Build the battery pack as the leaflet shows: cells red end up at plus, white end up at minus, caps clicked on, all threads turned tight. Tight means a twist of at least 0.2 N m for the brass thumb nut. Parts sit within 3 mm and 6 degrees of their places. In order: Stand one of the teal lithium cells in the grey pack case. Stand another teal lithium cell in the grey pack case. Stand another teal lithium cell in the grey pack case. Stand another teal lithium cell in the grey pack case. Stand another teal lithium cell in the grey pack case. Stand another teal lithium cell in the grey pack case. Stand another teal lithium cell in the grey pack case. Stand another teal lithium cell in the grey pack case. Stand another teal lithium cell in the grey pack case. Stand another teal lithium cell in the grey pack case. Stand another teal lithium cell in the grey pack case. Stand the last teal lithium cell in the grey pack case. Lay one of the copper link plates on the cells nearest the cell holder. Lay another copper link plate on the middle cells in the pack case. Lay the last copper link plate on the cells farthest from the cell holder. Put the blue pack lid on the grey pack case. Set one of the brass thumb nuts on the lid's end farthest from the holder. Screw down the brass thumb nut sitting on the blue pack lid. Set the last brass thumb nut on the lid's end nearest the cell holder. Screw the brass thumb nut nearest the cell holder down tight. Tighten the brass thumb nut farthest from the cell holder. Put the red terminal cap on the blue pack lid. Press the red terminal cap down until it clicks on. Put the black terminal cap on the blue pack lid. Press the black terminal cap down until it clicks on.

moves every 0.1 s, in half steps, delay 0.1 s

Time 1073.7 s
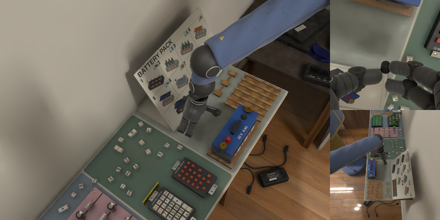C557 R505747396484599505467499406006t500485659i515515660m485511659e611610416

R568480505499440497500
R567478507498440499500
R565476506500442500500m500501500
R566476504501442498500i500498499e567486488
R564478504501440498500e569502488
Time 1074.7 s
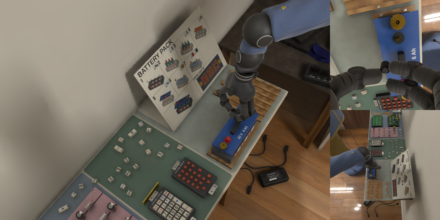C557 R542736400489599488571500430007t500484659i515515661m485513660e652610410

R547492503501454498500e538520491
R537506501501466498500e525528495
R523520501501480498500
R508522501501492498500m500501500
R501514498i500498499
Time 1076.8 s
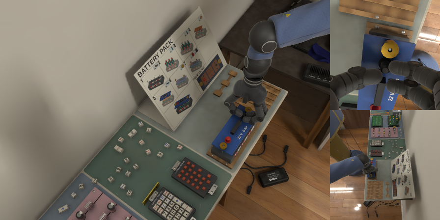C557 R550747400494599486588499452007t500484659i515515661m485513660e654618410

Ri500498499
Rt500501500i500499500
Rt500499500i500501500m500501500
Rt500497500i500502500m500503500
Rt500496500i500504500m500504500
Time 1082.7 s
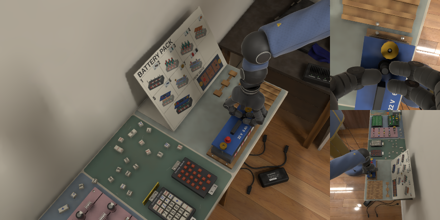C557 R551749400500600500588500452009t500483658i515515659m485514659e646616412

hold
Rt500502499
R499496497m500499500
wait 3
Rt500501500i500499500
Rt500499500i500501500m500501500
Rt500497500i500502500m500503500
Rt500496500i500504500m500505500
Rt500494500i500506500m500507500
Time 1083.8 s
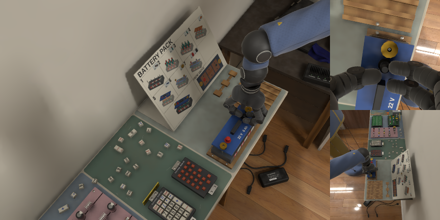C557 R551748400500600500588500452011t500482658i515516660m485515660e646616412

Rt500496500m500506500
hold
Ri500502500
hold
R501494498
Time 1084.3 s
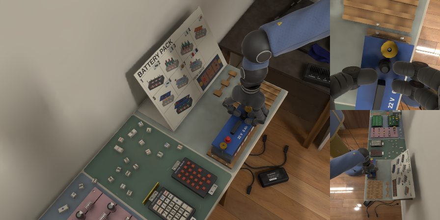C557 R551748400500600500588500452022t500477658i515521660m485521660e646616412

R501476496
R502454494
R511432487e527470488
R522418478e542464482
R534412473e553470477
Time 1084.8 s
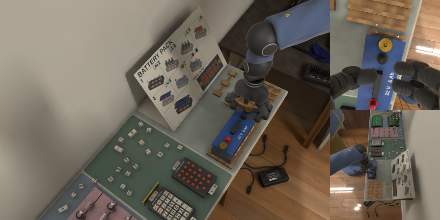C557 R553734398500600500588500452022t500477658i515522660m485521660e653609410

R538414468e560474475
R534428471e553480477
R527442475e542484482
R519458481
R511472487
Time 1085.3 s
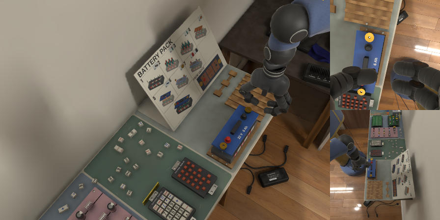C557 R562717392500600501588501452022t500477658i515522660m485521660e664603404

R504486493
R501494496
hold
hold
hold
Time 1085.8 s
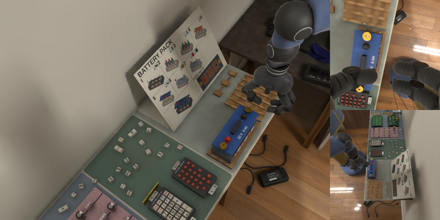C557 R563715391500600500588500452022t500477658i515522660m485521660e665603404

hold
hold
hold
hold
hold
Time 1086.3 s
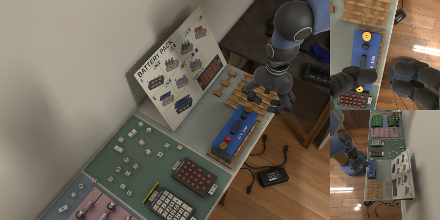C557 R563715391500600500588500452022t500477658i515522660m485521660e665603404

done
